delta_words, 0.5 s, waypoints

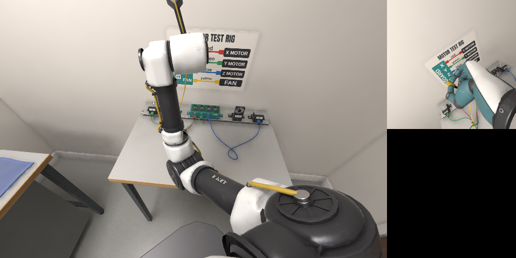R -47 199 535, -59 44 67, 75 0 66, 1, tips 17 35 106, 18 56 108, 6 45 63, -10 43 56, -22 41 51. Base. Head -34 45. Camera 631, 1 72 69, 100 -2 0

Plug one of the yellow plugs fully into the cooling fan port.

R right 28 up 66 tipaway 3 cw 10 tipleft 2 close 1t500504498i501495497m500500501r500499502l501499501 B500500500
